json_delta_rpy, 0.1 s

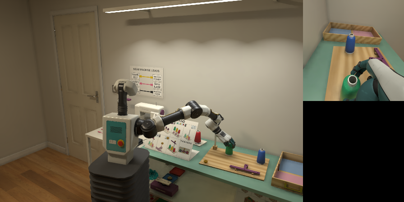R 487 -685 92, 37 -28 -89, -60 -80 0, 58, tips 15 10 125, 24 83 125, 7 84 125, -10 41 66, -22 40 59. Base. Camera -1325 -689 912, 91 32 -26, 33 -94 -2

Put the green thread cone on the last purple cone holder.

{"arm": {"grip": 0.59, "thumb": {"thumb_x": 0.0, "thumb_y": 2.9, "thumb_z": 0.0}, "index": {"index_x": 0.0, "index_y": -3.1, "index_z": 0.0}, "middle": {"middle_x": 0.0, "middle_y": -3.2, "middle_z": 0.0}}}
